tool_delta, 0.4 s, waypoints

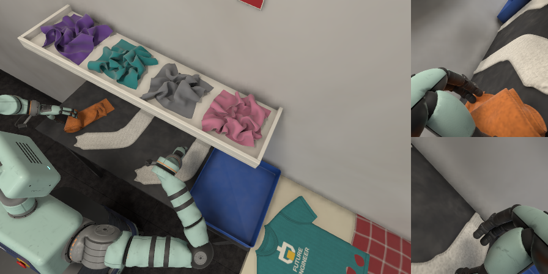R -11 875 337, 3 100 8, 46 -8 88, 43, tips 13 12 104, 18 67 105, 3 68 105. L -523 923 525, 35 93 8, -90 36 -24, 62, tips 13 -3 105, 18 -78 105, 3 -78 105. Base. Camera 1776, 10 89 45, 99 -12 0

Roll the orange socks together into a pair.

R500500500500500500501t500500500i500500500 L498510521511499500496t500498500i500503500m500504500 B500500500
